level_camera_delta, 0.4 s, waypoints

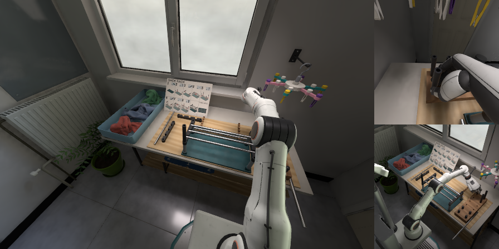R 561 598 674, 29 89 35, 77 0 -63, 13, tips 21 49 176, 34 83 178, 8 83 178, -14 57 88, -30 57 79. Base. Camera 731, 0 68 73, 100 0 0

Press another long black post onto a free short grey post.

R500475500500500500487t502513496i499494498m500493497r499501494l500502495 B500500500
